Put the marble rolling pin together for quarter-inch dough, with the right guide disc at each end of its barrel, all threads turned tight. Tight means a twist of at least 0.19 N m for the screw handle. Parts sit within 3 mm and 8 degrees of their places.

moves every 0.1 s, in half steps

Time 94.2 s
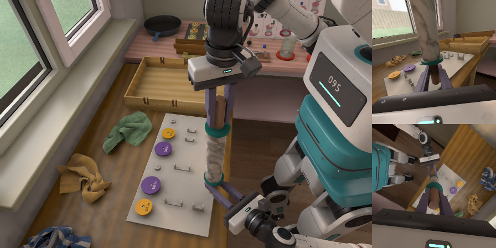C546 R512608353501600499402501480027e542557421 L510679356440518578579500561027e625675295

R502500500502608500500
R502500500500608500500
R500500500500608500500
R502500500502610500500e517480495
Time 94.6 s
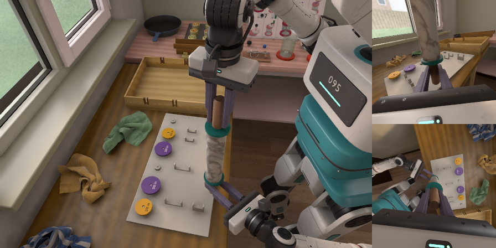C546 R512608353501600499420501559027e544554420 L510679356440518578579500561027e625675295

R502500500502610500500
R502500500500608500500
R500500500500608500500
R500498500502608500500
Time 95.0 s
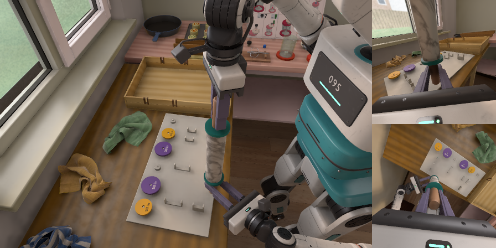C546 R512608353501600499491501600027e547550419 L510679356440518578579500561027e625675295

R502498500502608500500e523482488
R502500500502608500500
R502500500502608500500
R502500500502608500500e511492494
